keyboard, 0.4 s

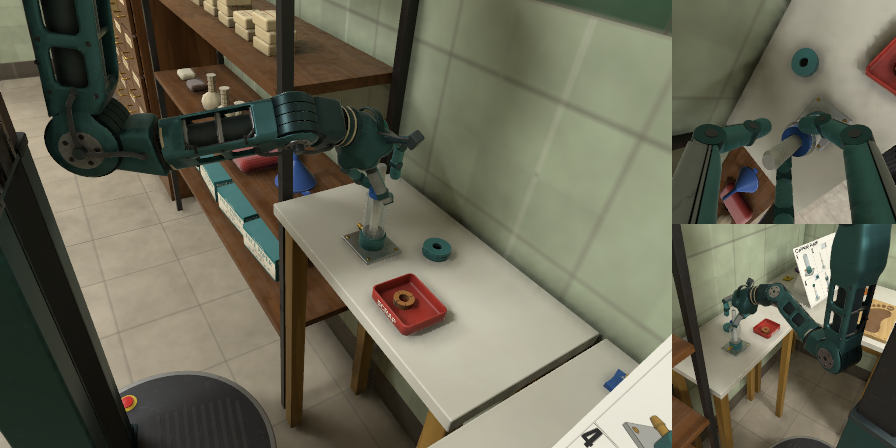R 111 421 695, 44 84 32, -69 54 -48, 36, tips 0 -24 151, 24 14 152, -24 14 152. Base. Camera 558, 4 60 80, 100 -6 0

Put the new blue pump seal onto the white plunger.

> a1 r4 w1 k2 q1 j2 z14 thumb 0 -1 0 index 3 1 0 middle -2 1 0
